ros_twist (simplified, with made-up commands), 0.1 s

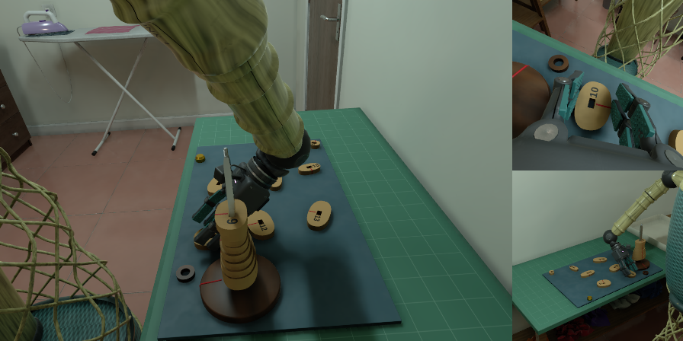R 580 -122 41, -71 -10 -70, -13 99 -1, 55. Camera 653 -638 498, 5 84 -54, 99 -9 -5

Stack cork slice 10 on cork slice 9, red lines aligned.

twist: {linear: {x: 0.004, y: -0.006, z: 0.157}, angular: {x: 0.00, y: 0.00, z: 0.26}}
gripper: {position: 0.049}
